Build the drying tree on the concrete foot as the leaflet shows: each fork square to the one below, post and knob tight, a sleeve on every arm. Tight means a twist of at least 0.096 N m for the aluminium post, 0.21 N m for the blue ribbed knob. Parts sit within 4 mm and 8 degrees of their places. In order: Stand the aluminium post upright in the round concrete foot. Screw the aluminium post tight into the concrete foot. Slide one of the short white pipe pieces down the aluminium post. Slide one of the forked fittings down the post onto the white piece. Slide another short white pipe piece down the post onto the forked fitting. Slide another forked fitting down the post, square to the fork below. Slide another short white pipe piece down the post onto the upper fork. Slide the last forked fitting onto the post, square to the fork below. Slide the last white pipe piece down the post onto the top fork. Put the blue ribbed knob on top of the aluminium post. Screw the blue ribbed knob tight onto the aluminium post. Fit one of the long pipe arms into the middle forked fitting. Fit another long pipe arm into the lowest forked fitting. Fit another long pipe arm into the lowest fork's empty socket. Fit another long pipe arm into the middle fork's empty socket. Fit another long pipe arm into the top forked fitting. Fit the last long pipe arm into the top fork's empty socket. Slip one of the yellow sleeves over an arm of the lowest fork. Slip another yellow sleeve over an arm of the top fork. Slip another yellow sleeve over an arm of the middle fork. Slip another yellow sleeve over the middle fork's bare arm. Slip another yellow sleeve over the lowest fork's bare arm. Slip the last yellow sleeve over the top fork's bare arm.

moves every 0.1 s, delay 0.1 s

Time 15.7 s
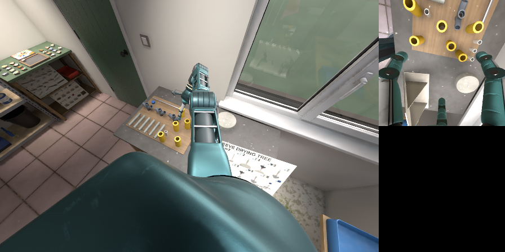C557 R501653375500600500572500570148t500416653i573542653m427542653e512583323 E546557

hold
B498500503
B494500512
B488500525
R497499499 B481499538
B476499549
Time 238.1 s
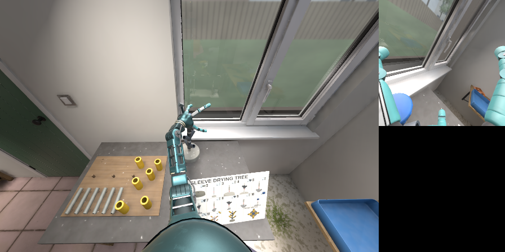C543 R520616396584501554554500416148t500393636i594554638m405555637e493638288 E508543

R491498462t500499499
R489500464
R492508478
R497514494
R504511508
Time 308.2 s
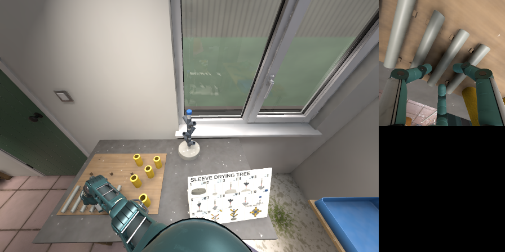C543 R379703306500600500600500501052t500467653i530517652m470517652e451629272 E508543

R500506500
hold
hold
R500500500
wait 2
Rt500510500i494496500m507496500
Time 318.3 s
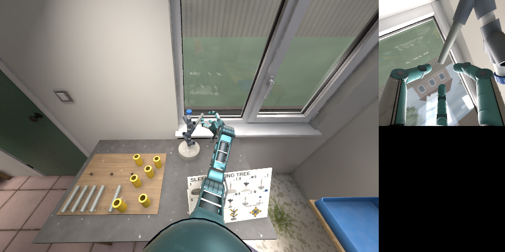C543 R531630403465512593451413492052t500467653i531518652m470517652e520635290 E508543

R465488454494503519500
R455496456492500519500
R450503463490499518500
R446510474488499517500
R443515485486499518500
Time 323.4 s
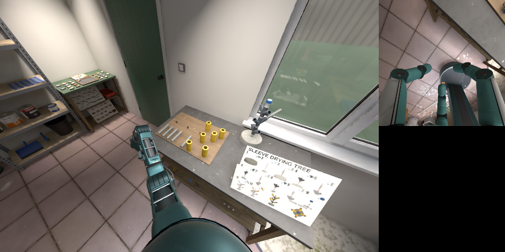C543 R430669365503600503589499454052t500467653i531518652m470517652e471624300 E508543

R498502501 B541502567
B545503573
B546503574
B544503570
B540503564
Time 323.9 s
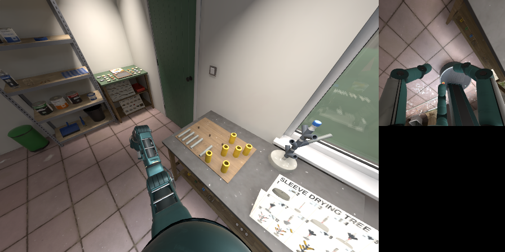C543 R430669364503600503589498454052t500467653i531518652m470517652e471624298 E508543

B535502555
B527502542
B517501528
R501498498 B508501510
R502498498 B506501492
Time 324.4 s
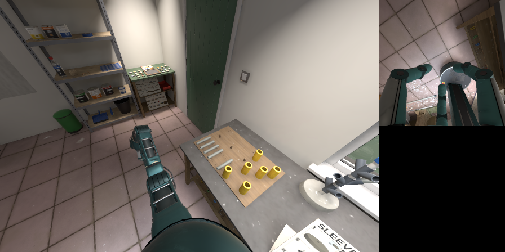C544 R430669364504600502589498454052t500467653i531518652m470517652e473624296 E508543

B512500477
R502500501 B521500463
R503502505 B530499452
B537499441
R502502504 B542498434
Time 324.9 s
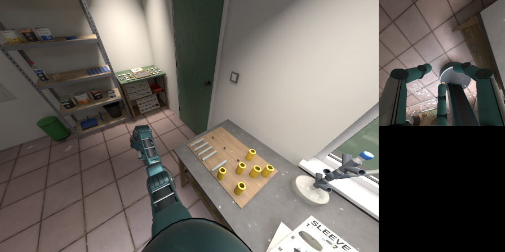C543 R431669365504600503589498454052t500467653i531518652m470517652e476625301 E508543

B544498429
R502498499 B545497427
B545497428
B543498433
B537498441
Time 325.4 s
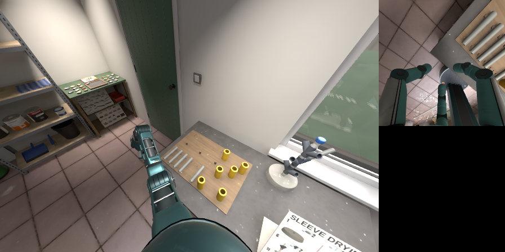C543 R431669365503600503589498454052t500467653i531518652m470517652e475624300 E508543

B531499449
B524499462
R499498496 B515500476
B506500490
R497499497
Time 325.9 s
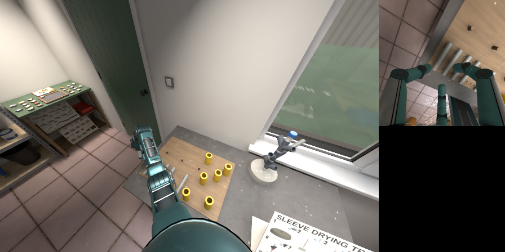C543 R430669364503600502589498454052t500467653i531518652m470517652e473624297 E508543

hold
hold
hold
hold
hold
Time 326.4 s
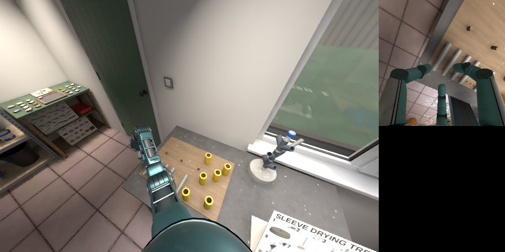C543 R430669365503600503589498454052t500467653i531518652m470517652e473624297 E508543

hold
hold
R501499498
R502498497499501501500
R503497496499501502500
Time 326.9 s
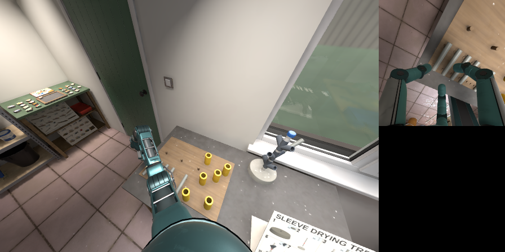C543 R430669364503600503589498453052t500467653i531518652m470517652e474625297 E508543

R504496495499501502500
R504496495499501501500
R502497496499501501500
hold
hold
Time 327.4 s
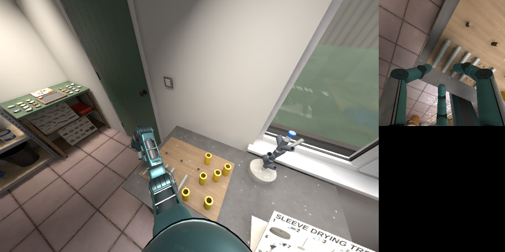C543 R432667362500600501588500452052t500467653i531518652m470517652e475627296 E508543

R500500500
hold
hold
R500504500e500504501
R500511500e500510501
R500518500e500517500
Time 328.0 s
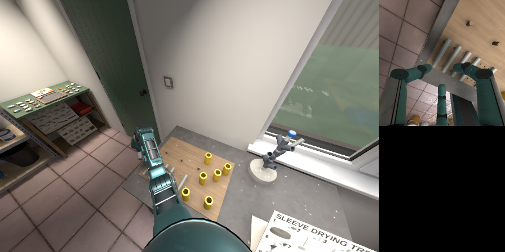C543 R432667362500600501588500452052t500467653i531518652m470517652e475627296 E508543

R500523500e500521500
R500525500e500522500
R500523500e500521500
R500520499e500520500
R500519499e500519500
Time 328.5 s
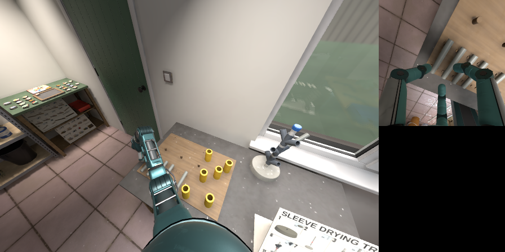C543 R432669362500600501588500452052t500467653i531518652m470517652e475627295 E508543

R500518500e500518501
R501519500e500519501
R501519500e500519501
R500518500e500519501
R500515500e499518502
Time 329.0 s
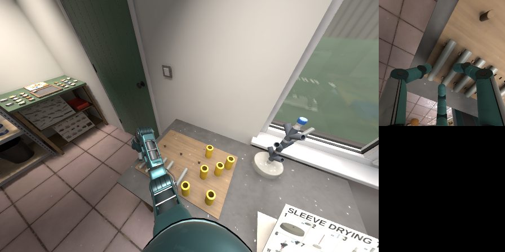C543 R432669362500600501588500452052t500467653i531518652m470517652e475627295 E508543

R500509500e499515502
hold
hold
hold
hold
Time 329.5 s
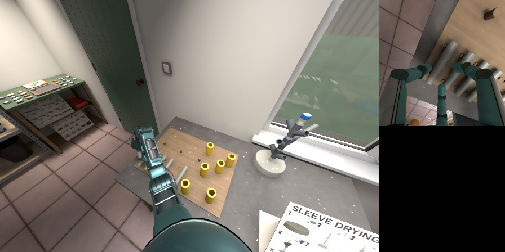C543 R432667362500600501588500452052t500467653i531518652m470517652e475627296 E508543

hold
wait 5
R500505500
R500511500499500500500
R500517500
R501520501
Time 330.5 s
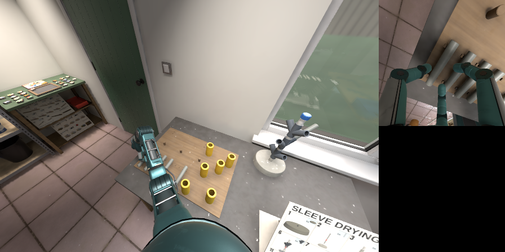C543 R432670362500600500588499452052t500467653i531518652m470517652e475627296 E508543

R501518501
R501513500
R500507500
R500503500
hold
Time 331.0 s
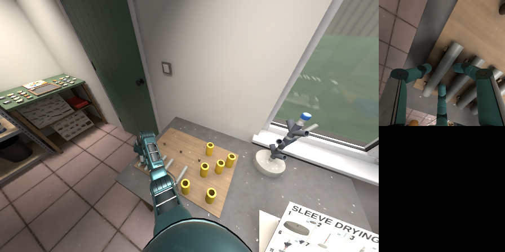C543 R432677362500600500588499452052t500467653i531518652m470517652e476628295 E508543

hold
hold
Rt500507502i494496501m507496500
hold
Rt500508501i493496500m507496500
Rt500511499
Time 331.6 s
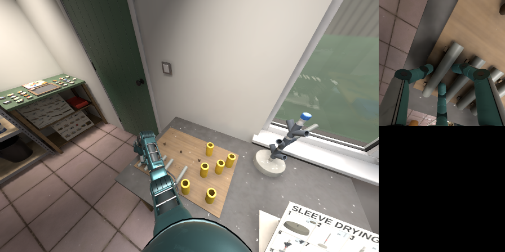C543 R432677362500600500588500452040t500473655i526515653m476514652e476628295 E508543

Rt500512498
Rt500513497
Rt500514496i498499500
Rt500516495i497498500
Rt500518493i496498500m502499500
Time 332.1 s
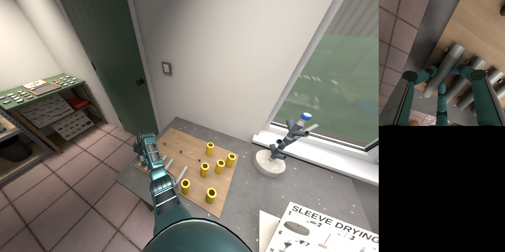C543 R432677362500600500588500452032t500480655i523514653m477513653e476628295 E508543

Rt500520490i495497499m503498499
Rt500521490i493496498m504497499
Rt500521489i492496496m506497498
R502500499
R502496499
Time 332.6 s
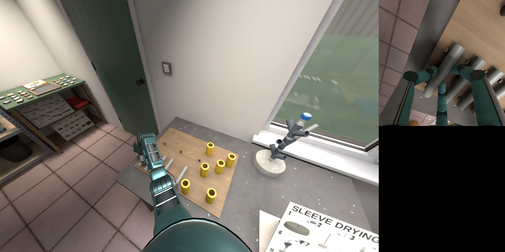C543 R432677362500600500588500452031t500481654i523513653m477513653e476628295 E508543

R502491499
R506483502501501499500
R512476507503502498500
R525474513506503495500
R538475517508505492500
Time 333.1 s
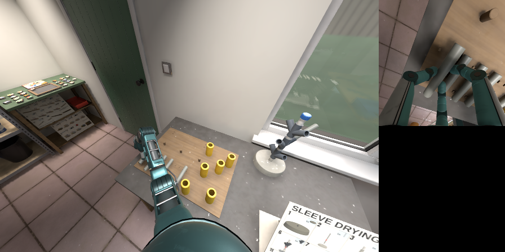C543 R438667365504600505586499449031t500481654i523513653m477513653e477628296 E508543

R551477518508506489500
R558479517508505486500
R562481513507504484500
R563482508505503482500
R564480503504502481500
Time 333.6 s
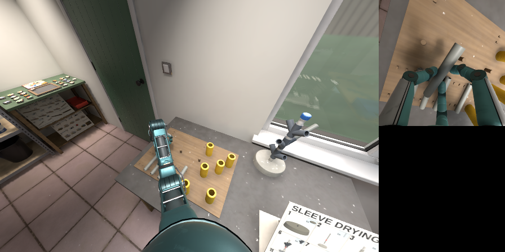C543 R470656373531594517579485441031t500481654i523513653m477513653e484629297 E508543

R564479499503502481500
R563478495502502481500
R563477492501502481500
R562477489501503482500
R561477487501503483500
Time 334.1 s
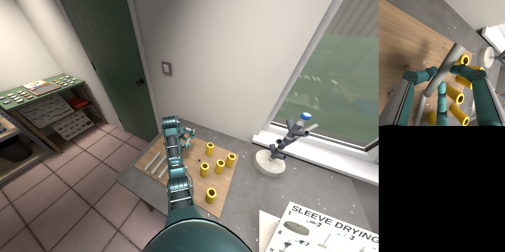C543 R506643370561577519568462437031t500481654i523513652m477513653e492632296 E508543

R561478485500503483500
R562479484499504483500
R562481484497504483500
R563484483495504483500
R563485482493504483500
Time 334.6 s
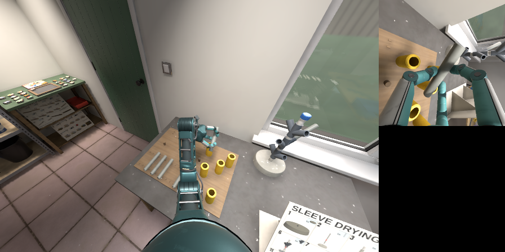C543 R541631361582555512549442435031t500481654i523513652m477513653e502634294 E508543

R562487481490503484500
R562488480488503485500
R562488477487503486500
R560486474487503486500
R558485471487502487500
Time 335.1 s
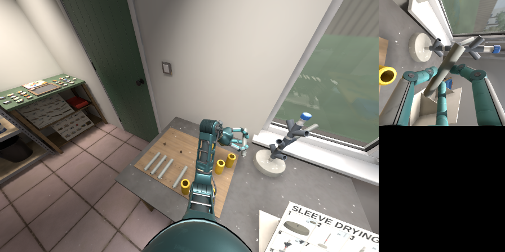C543 R576623348595531498526418449031t500481654i523513652m477513653e514635292 E508543

R557485469485501487500
R557485467483500488500
R556489467479497488500
R556495469475494489500
R554505475470490491500
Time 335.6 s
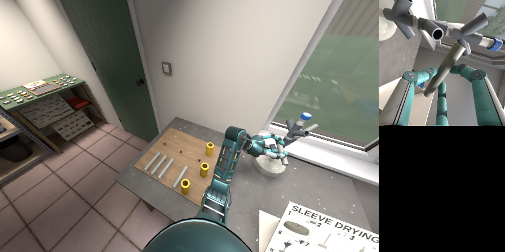C543 R608616330600507495506402483031t500481654i523513652m477513653e527636285 E508543

R551516481467487494500
R544529487466485497500
R536538493467485500500
R524538499474488502500
R514532504482491503500
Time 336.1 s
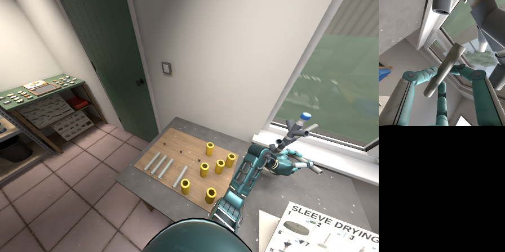C543 R630632324598506517499409541031t500481654i523513652m477513653e533639276 E508543

R505520506491495502500
R500509506
R498504504
hold
hold
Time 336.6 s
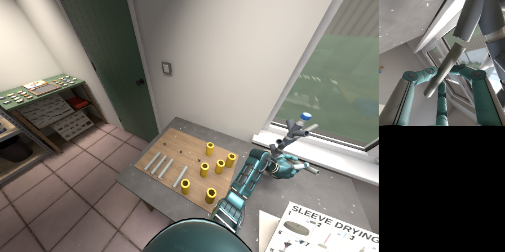C543 R631638327597510521498412548031t500481654i523513652m477513653e534639276 E508543

hold
R500501501500501500500
R499502503500502499500
R498504505
R498506506
R499506504
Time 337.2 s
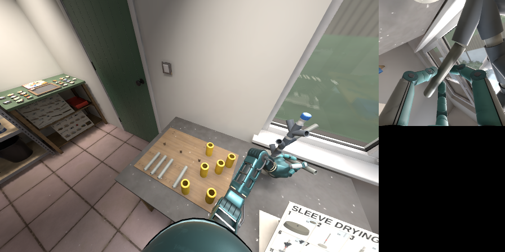C543 R631639328598509519498412548031t500481654i523513652m477513653e533638277 E508543

R500505501498500500500
R499503502494500499500
R498499506490500497500
R497500509489500497500i494497498m504497499
R497502511491500498500m504498499
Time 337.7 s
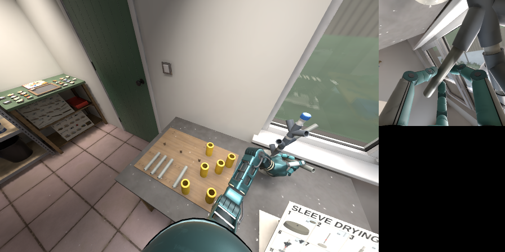C543 R630639331598507518495419558032t500482654i523513652m476514653e534637280 E508543

R497505512493500499500
R496506512494500499500m505497498
R497506510
R499504506
hold
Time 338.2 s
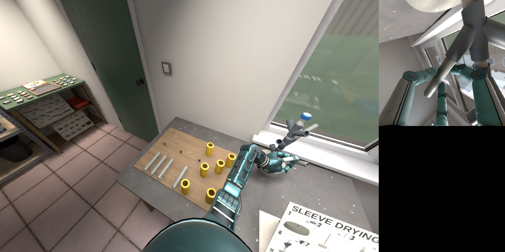C543 R629642335598507517494424564032t500482654i523513652m476514653e533634284 E508543

R499501502
hold
hold
Rt500502497i507504500m494504500
Rt500494498i506504499m493504500
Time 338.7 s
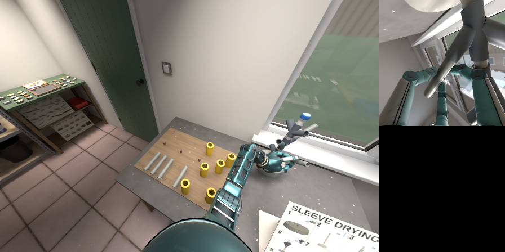C543 R629642336598507517494424564034t500481654i524514652m475514653e533634284 E508543

Rt500494498
Rt500494498i507504500m493504500
Rt500489500i503502501m499501500
Rt500490501i501500501m501499500
Rt500494501
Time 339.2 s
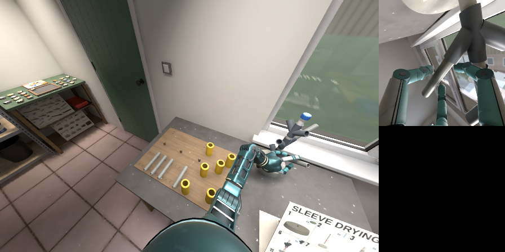C543 R629642336598507517494424564054t500468652i532518653m468518653e533634284 E508543

Rm501499499
hold
Rt500501500
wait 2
R495500499
R488499498
R479496497504501499500
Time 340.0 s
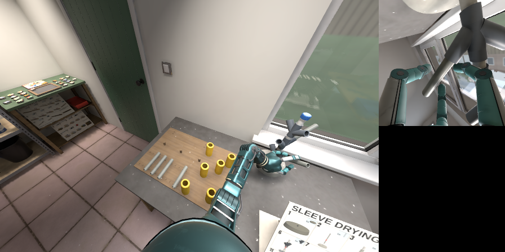C543 R627642335598507517494424564052t500467652i531518653m470517652e532636283 E508543

R473494496509503499500
R469490498518506498500
R466487500527508497500
R460486504533510499500
R454486508536510501500
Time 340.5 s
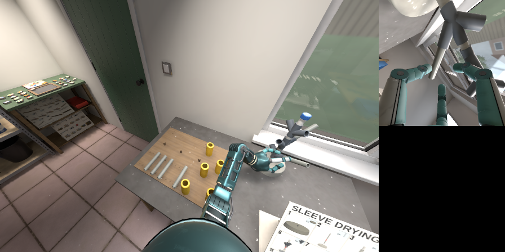C543 R611637334600500508497407537052t500467652i531518653m470518652e522640281 E508543

R447488513536509503500
R441491516534508506500
R436495515530506509500
R434498513527504510500
R434501511525503511500
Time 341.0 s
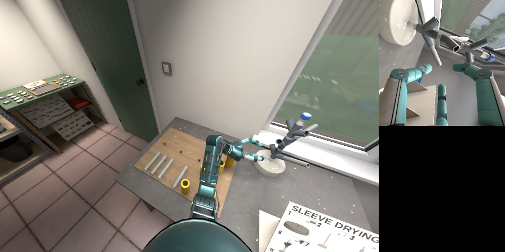C543 R579632341599511496509404474052t500467652i531518653m470518652e510641283 E508543

R434502509523502513500
R435505509521501516500
R436507510519499518500
R437509512516497519500
R437511515513495520500
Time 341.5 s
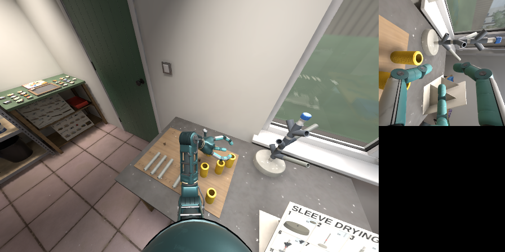C543 R542635347592539504533428439052t500467652i531518653m470518652e498642283 E508543

R437512518509494521500
R438513519506493522500
R439516518503492522500
R438518516500492522500
R439520513498492522500
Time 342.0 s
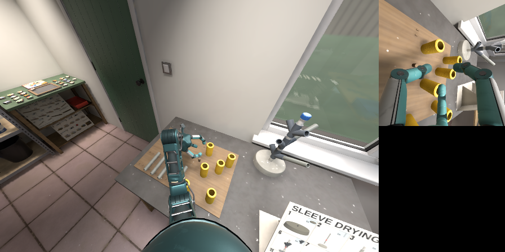C543 R507644357568570520564456437052t500467652i531518653m470518652e490639286 E508543

R439521511496493522500
R439523508494494521500
R439524504493495521500
R439524500492495522500
R439524497490496522500
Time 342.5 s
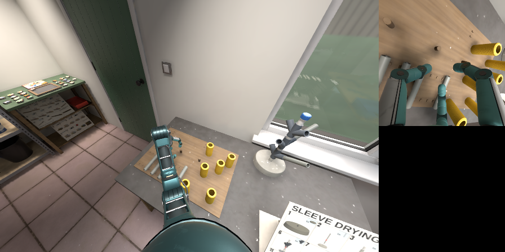C543 R472657360533593517583480448052t500467652i531518653m470518652e485636289 E508543

R443522494489498520500
R451518492490499518500
R464513493493499514500
R479507496495500509500
R490503498
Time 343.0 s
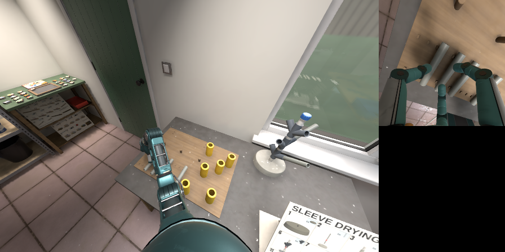C543 R445667356503600501588498452052t500467652i531518653m470518652e482634291 E508543

R497501500
R500501500500500501500
hold
hold
hold
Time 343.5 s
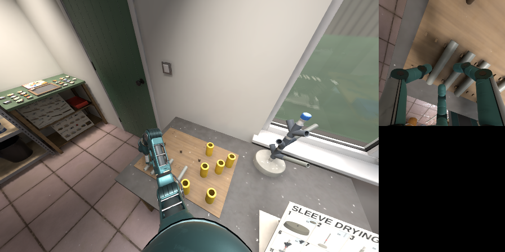C543 R443667356500600500588500452052t500467652i531518653m470518652e482634291 E508543

R500505500
R500511500
R500517500
R500519500501500500500
R500517500
